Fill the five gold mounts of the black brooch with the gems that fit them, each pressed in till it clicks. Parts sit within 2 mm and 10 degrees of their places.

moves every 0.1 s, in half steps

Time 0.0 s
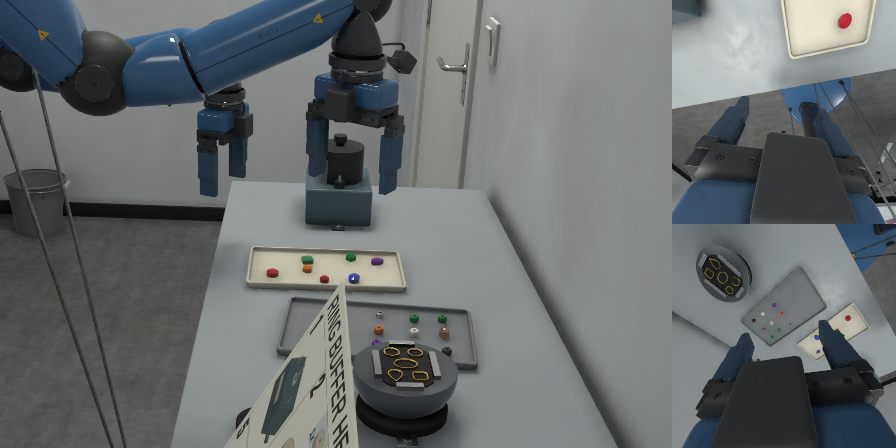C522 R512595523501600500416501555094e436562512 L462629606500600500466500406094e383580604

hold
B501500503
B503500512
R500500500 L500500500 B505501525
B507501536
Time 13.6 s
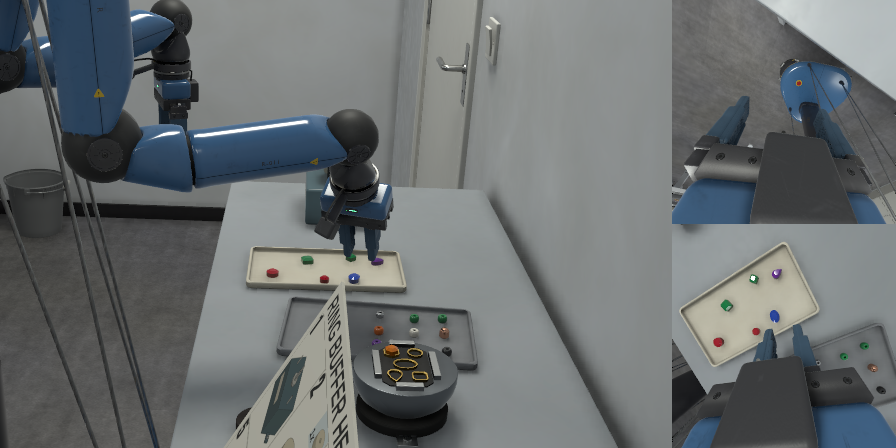C522 R519640570512589543596500473026e436585519 L434629653500600500534500406094e375580600

R493536558500482500500
R497532537502488501500
R497526519
R498518506501498498500
R499510502
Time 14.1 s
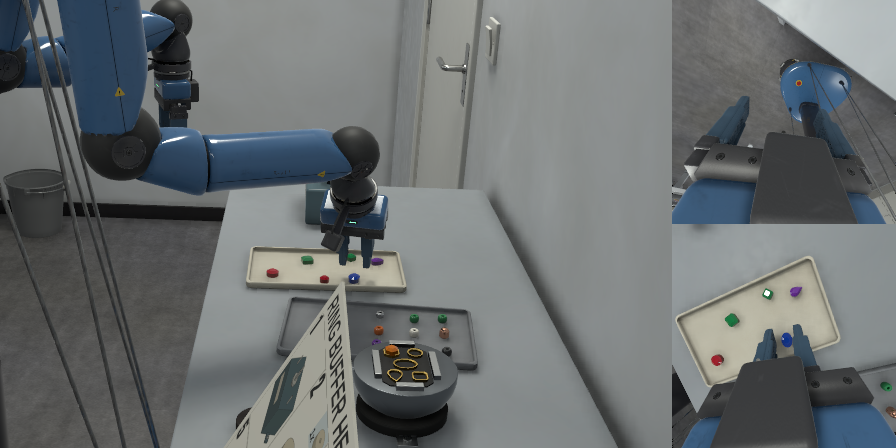C522 R518648579508589545598500482026e440585521 L434629653500600500534500406094e375580600

R500504500500500500500
R500502500
hold
hold
hold
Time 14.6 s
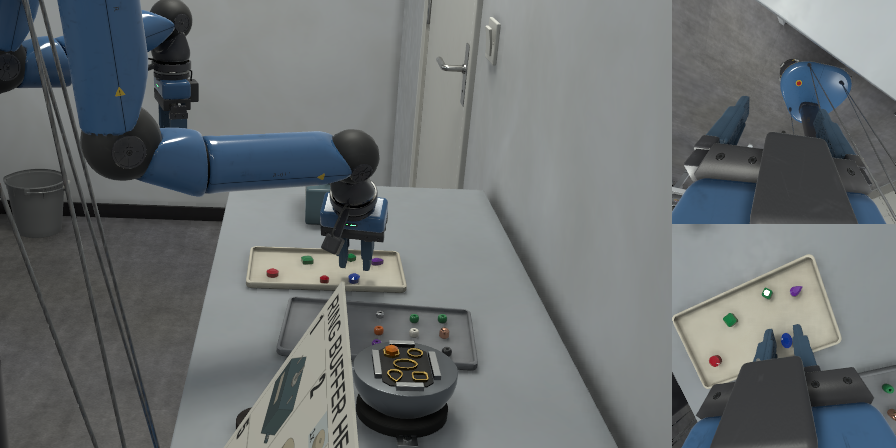C522 R518649579508589545598500482026e440585521 L434629653500600500534500406094e375580600

R500508500
R503518499
R503518499
R500512500
R500506500
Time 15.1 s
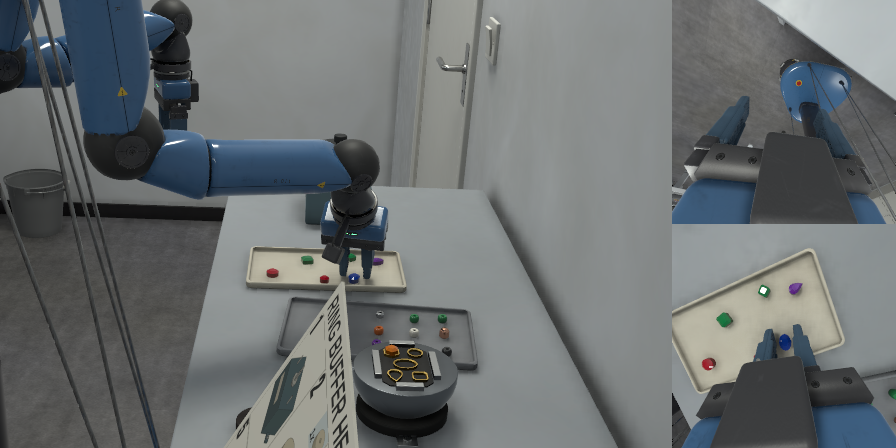C522 R518652579508589545598500482026e441585522 L434629653500600500534500406094e375580600

hold
R500500500
R500500500500502500474
hold
hold
hold
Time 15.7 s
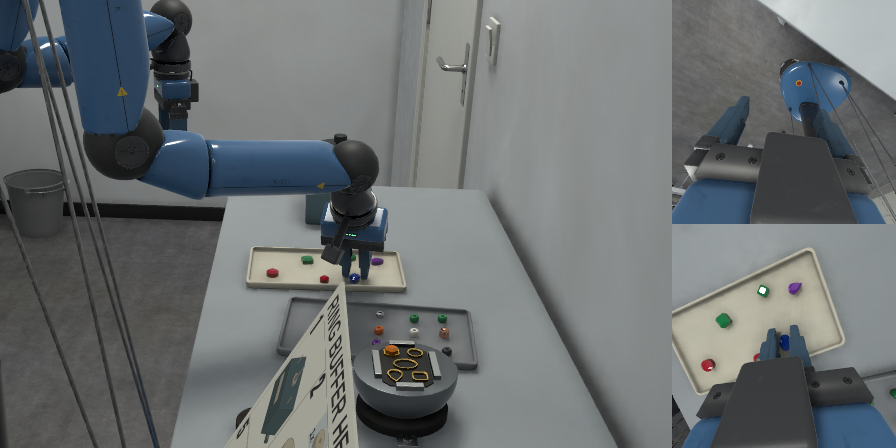C522 R518653579509589545598500482017e441585522 L434629653500600500534500406094e375580600

hold
hold
R498498499
R499486497
R502474489500504500500
R504462472500512500500
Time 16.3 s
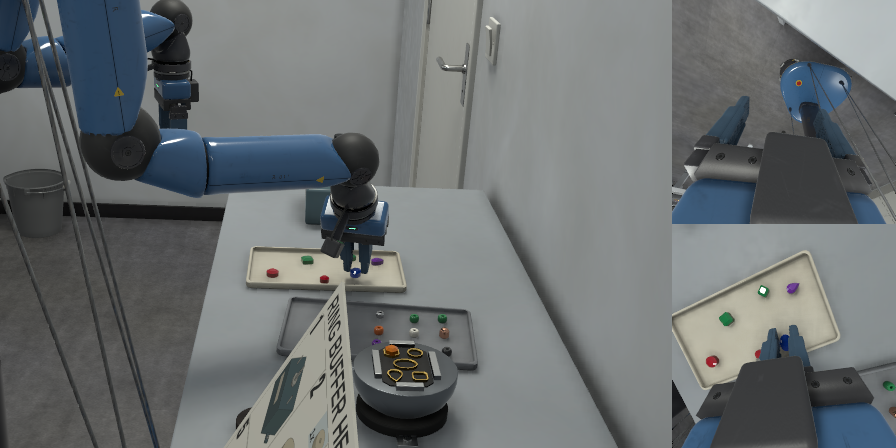C522 R518650578509589545598500480016e440585521 L434629653500600500534500406094e375580600

R508456452500520500500
R513456434500528500500
R513462422499534502500
R514470418500536500500
R515476416500538500500
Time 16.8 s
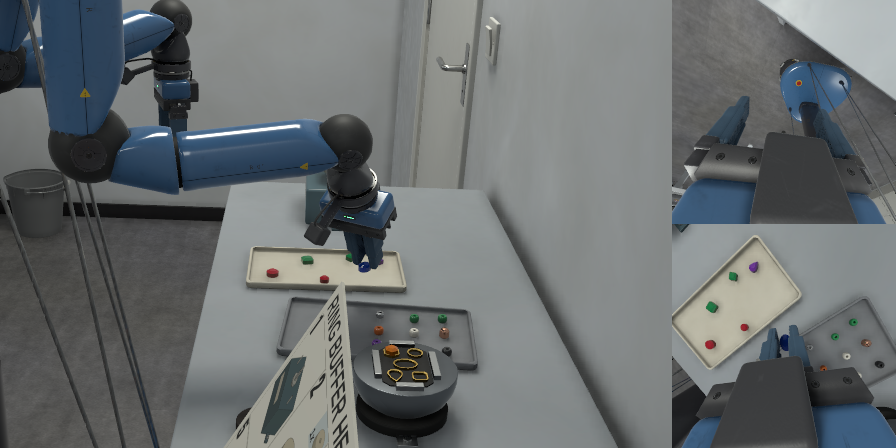C522 R522638557522589540587500452016e431585518 L434629653500600500534500406094e375580600

R516480415500538500500
R516482415500536500500
R513484415497536501500
R514486413497538501500
R516490415500538500500
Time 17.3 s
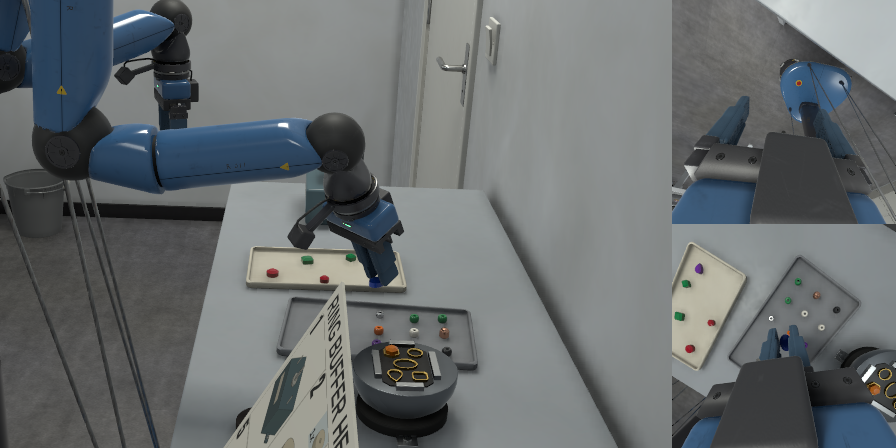C522 R526633533534589530565501424016e426585519 L434629653500600500534500406094e375580600

R514492413500538500500
R514492413498536499500
R514494413498536499500
R513494415497538501500
R513496415499538502500
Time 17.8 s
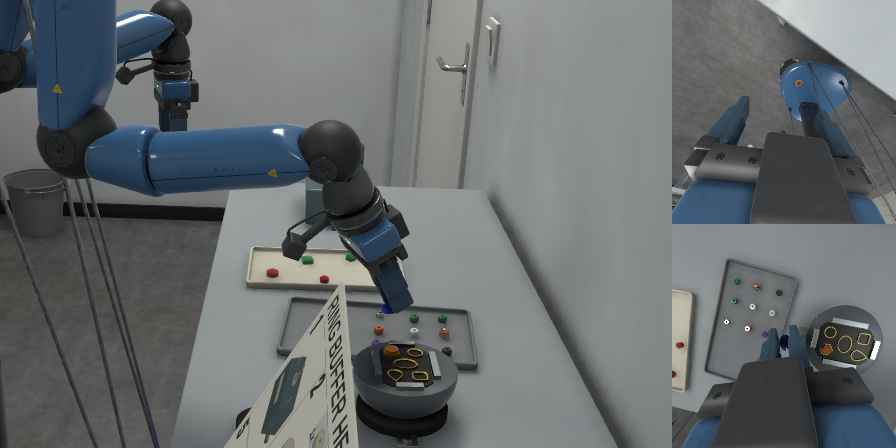C522 R529631510543589516535500406016e427585521 L434629653500600500534500406094e375580600

R514498413500536500500
R513502415498536499500
R510502427497532501500
R507504442499526502500
R506508458500518500500
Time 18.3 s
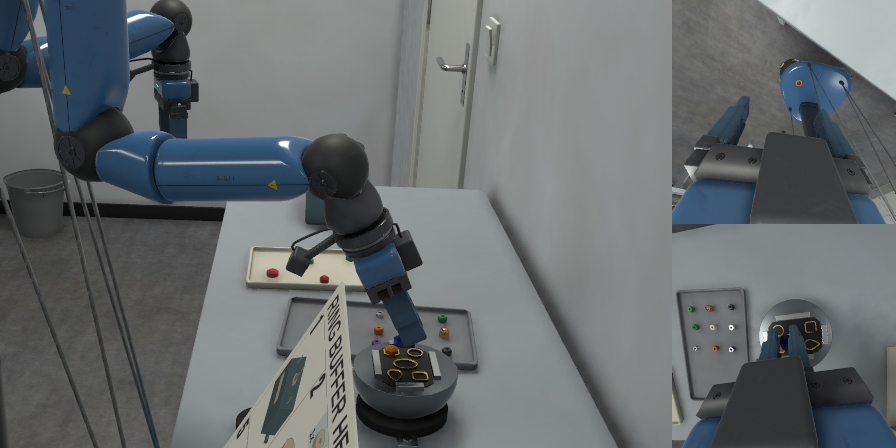C522 R532632490545589503506500400016e432585520 L434629653500600500534500406094e375580600

R503510473500512500500
R502508487
R501506496
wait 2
R500500500
hold
R500500500
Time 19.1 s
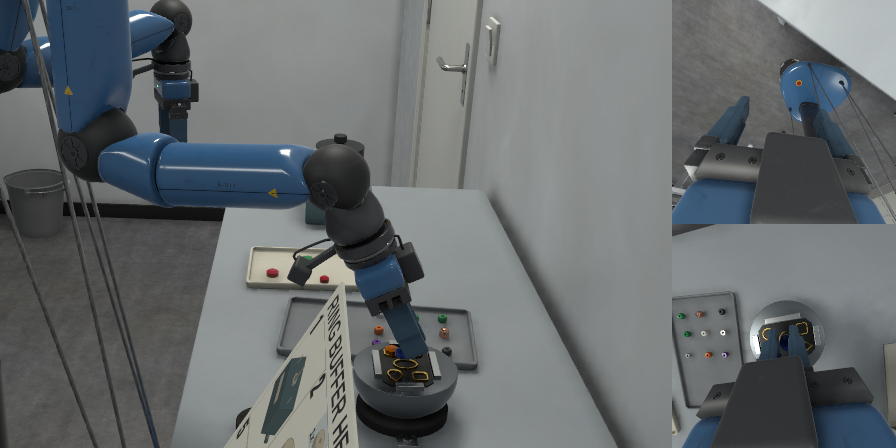C522 R533634487545589501503500400016e433585519 L434629653500600500534500406094e375580600

hold
hold
R500508500
R500514500
R502514501
R500512500
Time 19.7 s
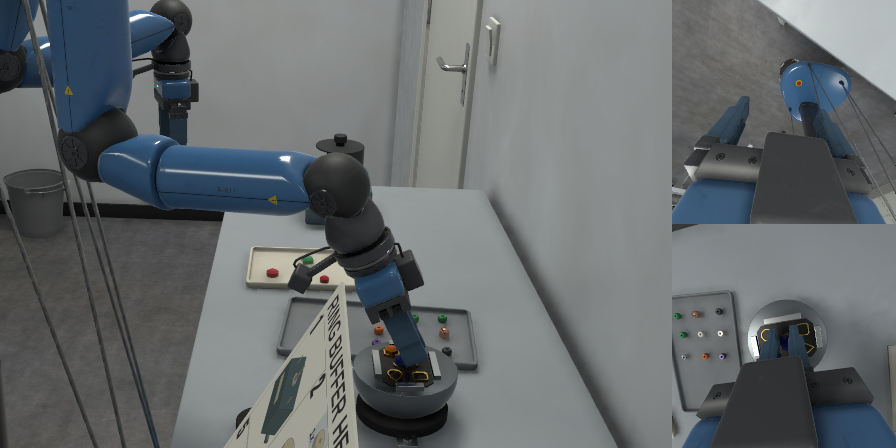C522 R533637487545589501503500400016e433585519 L434629653500600500534500406094e375580600

R500514500
R500518500
R500526500
R500530500
R500532500
